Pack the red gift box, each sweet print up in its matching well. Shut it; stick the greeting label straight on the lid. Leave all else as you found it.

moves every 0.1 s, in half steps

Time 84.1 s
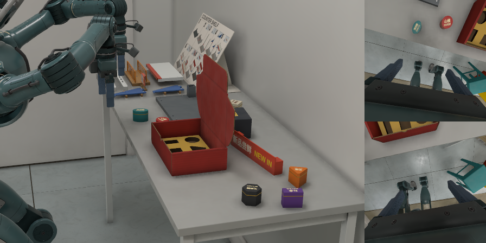C521 R440644676501600500531500405110e424602603 L440646762500600500530500405110e382604809

hold
R500496500 L500496500
R500484500e500484500 L500484500e500484500
R500470500e500468500 L500470500e500468500
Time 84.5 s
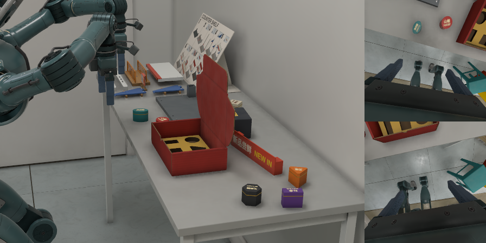C521 R441641676500600500531500405110e424600603 L440643762500600500530500405110e382603809

R500456500e500458500 L500456500e500458500
R500448500e499456502 L500448500e501454498
R500450500e499456502 L500450500e501456498
R500458500e500458500 L500456500e500458500
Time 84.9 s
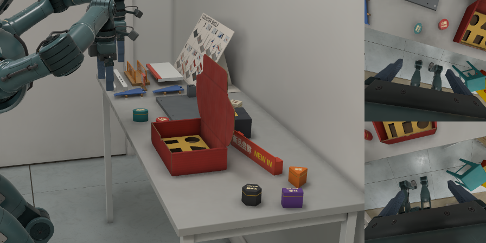C521 R441630676501600500531500405110e424591603 L440633762501600500530500405110e382593809

R500462500e500460500 L500462500e500460500
R500462500e500460500 L500462500e500460500
R500462500e500460500 L500462500e500462500
R500462500e500460500 L500462500e500460500
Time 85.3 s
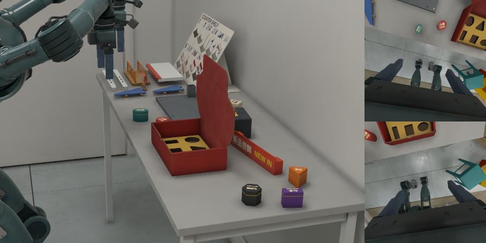C521 R441623676501600500531500405110e424582603 L440625762500600500530500405110e382584809

R500460500e500460500 L500460500e500460500
R500462500e500462500 L500462500e500460500
R500470500e501466498 L500470500e499466502
R500486500e501476498 Le501478503
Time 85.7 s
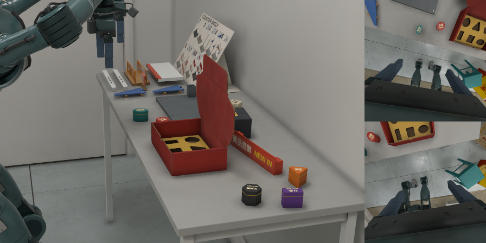C521 R441615676501600500531500405110e424574603 L440617762501600500530500405110e382576809

L500496500
hold
R500498500
hold
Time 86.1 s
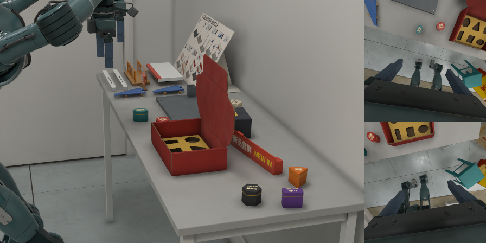C521 R440615676500600500531500405110e424572603 L440617762500600500530500405110e382575809

hold
B503498500
B511494499
B521489498
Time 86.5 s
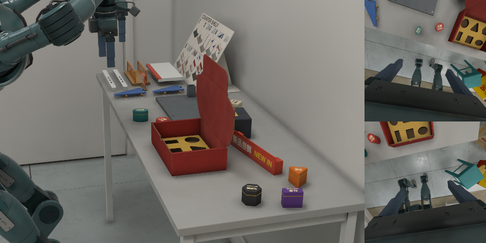C521 R442614676501600500531500405110e426572603 L441617762501600500530500405110e384575809

B530484497
B539479496
B546475495
B551472494
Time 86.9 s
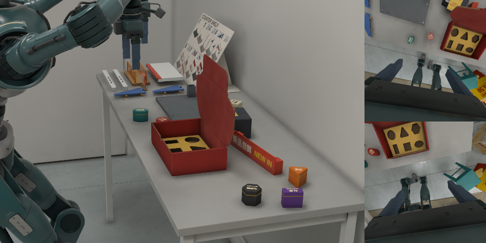C521 R463614670501600500529500404110e443572598 L464617757501600500529500404110e404575805

B555470494
B557469494
B558468494
B557469494
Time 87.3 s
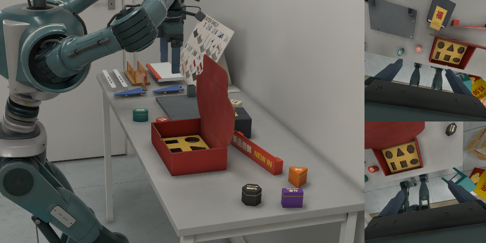C521 R487615664501600500528500404110e468572591 L489617750500600500527500404110e433575798

B554470494
B549474495
B543477496
B535481496
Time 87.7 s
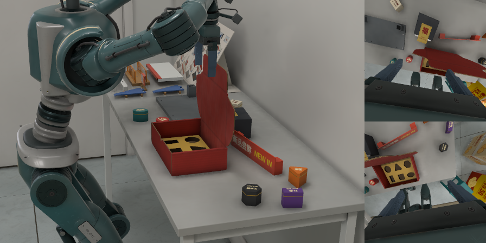C521 R514615656500600500526500403110e491572584 L517617742500600500526500403110e459575792

B526485497
B518490498
hold
hold
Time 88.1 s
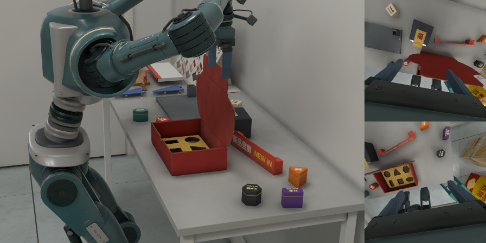C521 R521615653500600500525500403110e500572582 L525617740500600500525500403110e469575789

hold
hold
hold
hold
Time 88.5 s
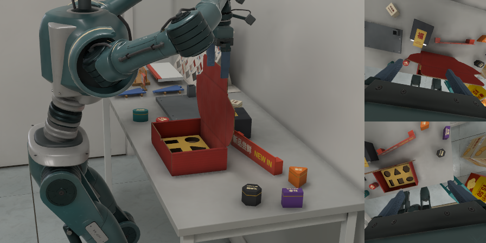C521 R520615654501600500525500403110e500572582 L524617740500600500525500403110e469575789

hold
R512512495500500500460 L506510514500500500460
R528526490500502500460 L513522531500498500500
R545544485500504500460 L521540553501492498500
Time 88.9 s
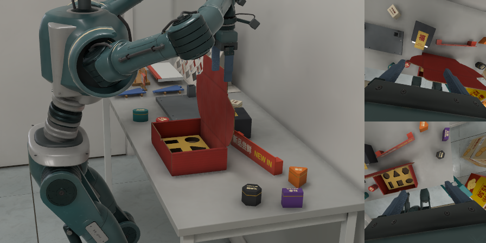C521 R524618652501600500525500403092e500574581 L526620744501600500526500404094e468576791

R557558480500506500460 L528552570501486496500
R567568473500506500464 L535560580502478494500
R573574467500508500500 L539564588502472492500
R576576459500510500500e508528496 L544564592505466491500e490526518
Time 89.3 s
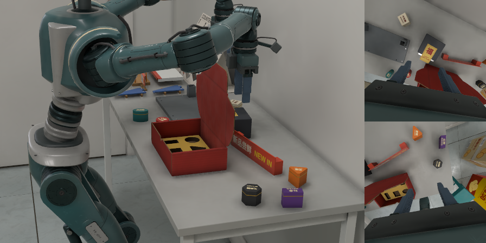C521 R539633646500600500519500402056e502581580 L534633762505600502543500410070e465584797

R577572455500510500500 L548560593505464491500e497522510
R576570451500510500500 L547562590507464492500
R573570448500510500500 L543568589507464492500
R569574446501510498500 L534578584507464492500
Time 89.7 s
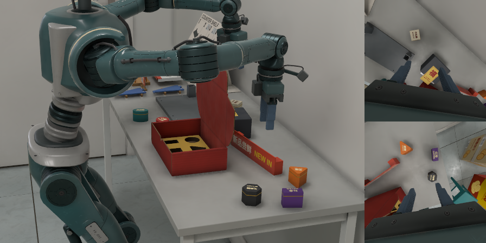C521 R556649635499600500512500401052e504588580 L543647782509599508566500425070e466590798

R566576450499510497500 L528584578507464492500
R563582453498510499500 L520590576508466494500
R557586459500510500500 L518590571508470494500e514540494
R546586466501508498500 L516588564506474494500e513536492
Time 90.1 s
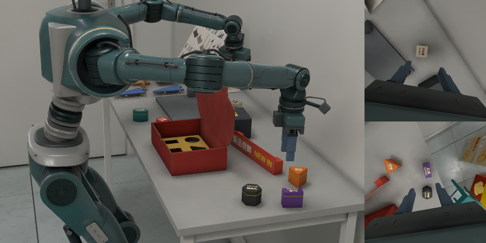C521 R569667626499600500504500400052e508595583 L548667798510598516582500443070e468599798

R533580475501506498500 L510578554504482495500
R519564485 L506562540503490499500
R510546495 L505544525
R504522499 L503522509
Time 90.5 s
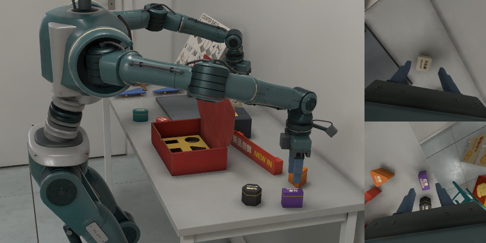C521 R573680623500600500503500400052e511601586 L549679806510598518586500449070e470606796

R500506500
hold
hold
R499516504 L498516499500496500500
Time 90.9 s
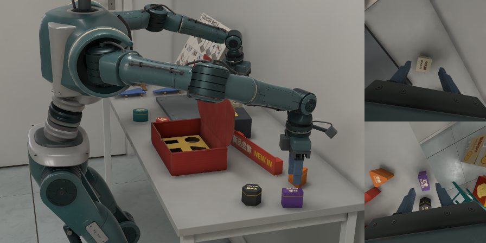C521 R573680623500600500503500400052e511602586 L549680806510598518586500449070e471607795

R500534506 L497534497501494498500
R501550504e508514513 L497550497501496498500
R499552502 L498552499500498500500
R499550502 L498548499
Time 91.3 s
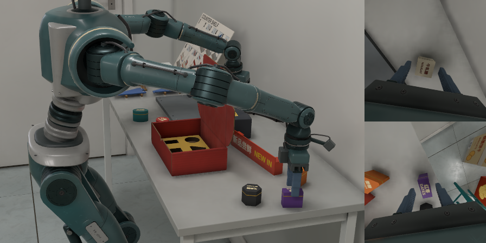C521 R572691624500600500503500400052e513605588 L548690806510598518588500452070e471612794

R500540500 L501540498
R500524500 L500524500
hold
hold
R500498500500500500472 L500500500500500500471
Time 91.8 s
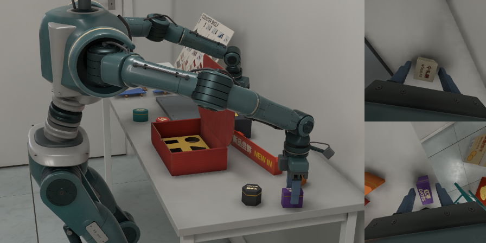C521 R572695624500600500503500400052e513608590 L548694806510598518588500452070e472615793

hold
hold
hold
hold
